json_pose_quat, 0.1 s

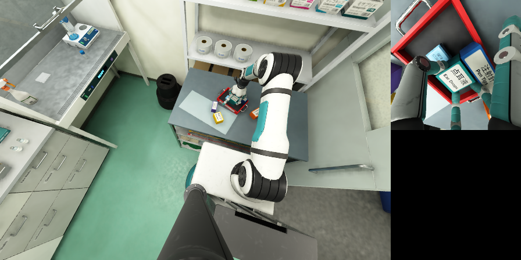R 665 84 60, 0 0 -100, -42 -91 0, 60, tips 0 -37 147, 108 -35 133, 22 31 146, -22 31 146, -105 -34 136. Base. Camera -3 204 931, 34 11 -93, 30 -95 0
{"arm": {"position": [0.665, 0.084, 0.060], "rotation": [0.002, -0.977, 0.215, 0.002], "gripper": 0.060, "thumb": [0.000, -0.037, 0.147], "index": [0.108, -0.035, 0.133], "middle": [0.022, 0.031, 0.146], "ring": [-0.022, 0.031, 0.146], "little": [-0.105, -0.034, 0.136]}, "base": [0.000, 0.000, 0.000]}

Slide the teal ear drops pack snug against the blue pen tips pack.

{"arm": {"position": [0.666, 0.084, 0.060], "rotation": [0.001, -0.978, 0.211, 0.002], "gripper": 0.045, "thumb": [0.000, -0.034, 0.146], "index": [0.108, -0.035, 0.134], "middle": [0.022, 0.030, 0.146], "ring": [-0.022, 0.030, 0.146], "little": [-0.104, -0.034, 0.136]}}
